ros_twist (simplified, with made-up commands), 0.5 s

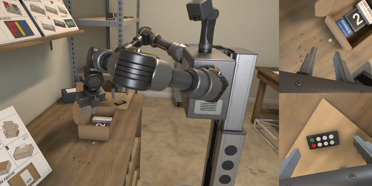R 509 -331 899, 1 0 -100, 68 74 1, 109. L 563 218 1020, 24 -34 -91, -75 -66 5, 34. Base. Camera 292 1072 1437, 6 -94 -35, -100 -7 3

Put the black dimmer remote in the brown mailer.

right_twist: {linear: {x: -0.005, y: -0.021, z: -0.097}, angular: {x: 0.00, y: 0.01, z: -0.08}}
right_gripper: {position: 0.109}
left_twist: {linear: {x: 0.000, y: 0.000, z: 0.000}, angular: {x: 0.00, y: 0.00, z: 0.00}}
left_gripper: {position: 0.034}
cmd_vel: {linear: {x: 0.000, y: 0.000}, angular: {z: 0.000}}
